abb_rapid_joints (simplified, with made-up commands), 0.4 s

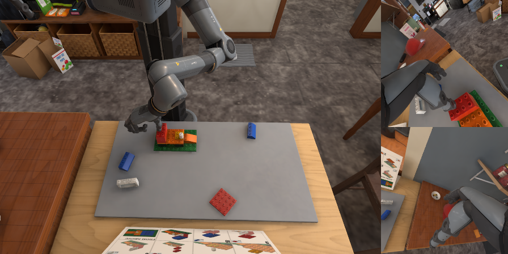R joints 97 40 -50 89 -112 102 -117, 527 43 475, 0 0 -100, 100 0 0, 96, tips 17 -13 122, 29 106 123, 6 107 125, -18 107 121. L joints -7 38 5 123 69 -87 -46, 437 285 106, 1 1 -100, -40 92 1, 69, tips 18 -7 125, 28 -93 125, 6 -93 124, -13 -40 66. Torso joints 753. Base. Camera 769 632 743, -51 -27 -81, -45 90 -2
T_ROB_R: MoveAbsJ [97.3,40.2,-50.0,89.3,-112.3,102.3,-117.2], v10, fine, tool0;
T_ROB_R: g_MoveTo 96.0;
T_ROB_R: Set_thumb [16.8,-12.7,121.9];
T_ROB_R: Set_index [29.1,106.0,123.5];
T_ROB_R: Set_middle [5.6,107.0,124.6];
T_ROB_R: Set_ring [-18.0,106.8,121.1];
T_ROB_L: MoveAbsJ [-6.6,37.7,5.0,123.2,69.0,-87.1,-46.4], v10, fine, tool0;
T_ROB_L: g_MoveTo 69.4;
T_ROB_L: Set_thumb [17.9,-6.7,124.6];
T_ROB_L: Set_index [27.8,-92.6,124.6];
T_ROB_L: Set_middle [5.6,-92.6,124.3];
T_ROB_L: Set_ring [-13.1,-40.2,66.3];
Set_torso [753.1];
Set_base [0.0,0.0,0.0];

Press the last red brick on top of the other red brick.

T_ROB_R: MoveAbsJ [97.2,40.2,-50.1,89.2,-112.3,102.3,-117.2], v10, fine, tool0;
T_ROB_L: MoveAbsJ [-10.4,36.3,5.8,127.8,68.2,-87.6,-45.6], v80, fine, tool0;
T_ROB_L: g_MoveTo 75.4;
T_ROB_L: Set_thumb [17.0,-0.7,123.8];
T_ROB_L: Set_middle [5.6,-92.4,124.1];
T_ROB_L: Set_ring [-13.2,-40.2,66.4];
